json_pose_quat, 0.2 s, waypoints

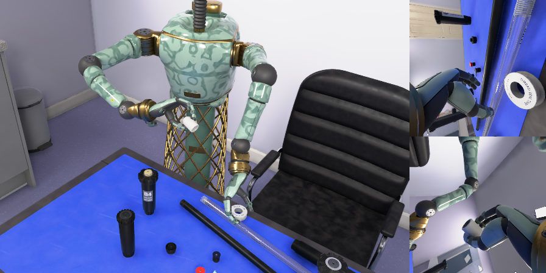R 431 52 278, 51 81 -28, -36 50 79, 21, tips 13 22 104, 18 55 105, 3 57 105. L 529 237 57, 37 56 -74, -83 56 0, 54, tips 13 -6 105, 18 -73 105, 4 -73 105. Camera 1330 227 848, -82 -12 -56, -18 98 6
{"right": {"position": [0.431, 0.052, 0.278], "rotation": [0.332, -0.020, 0.800, 0.499], "gripper": 0.021, "thumb": [0.013, 0.022, 0.104], "index": [0.018, 0.055, 0.105], "middle": [0.003, 0.057, 0.105]}, "left": {"position": [0.529, 0.237, 0.057], "rotation": [0.316, -0.440, 0.824, 0.170], "gripper": 0.054, "thumb": [0.013, -0.006, 0.105], "index": [0.018, -0.073, 0.105], "middle": [0.004, -0.073, 0.105]}}

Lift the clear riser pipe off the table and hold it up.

{"right": {"position": [0.431, 0.052, 0.279], "rotation": [0.331, -0.019, 0.801, 0.498], "gripper": 0.007, "thumb": [0.014, 0.034, 0.101], "index": [0.018, 0.045, 0.102], "middle": [0.003, 0.054, 0.103]}, "left": {"position": [0.529, 0.238, 0.057], "rotation": [0.316, -0.440, 0.823, 0.170], "middle": [0.004, -0.072, 0.105]}}
